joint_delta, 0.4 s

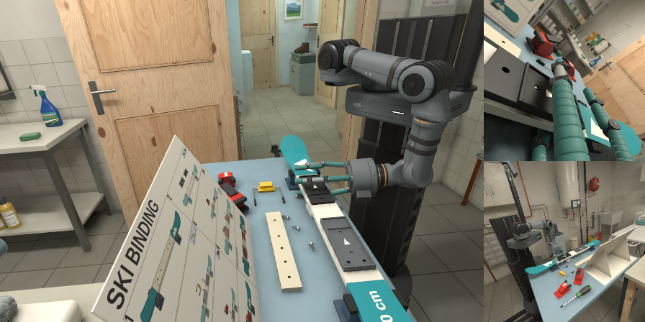R joints 35 -115 90 93 -86 98 62, 452 6 59, 71 -70 -11, 8 -7 99, 71. Torso joints 844. Base. Camera 960 476 471, -49 -75 -45, -81 58 -7

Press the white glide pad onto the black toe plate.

R507524499504467500505501 B500500500
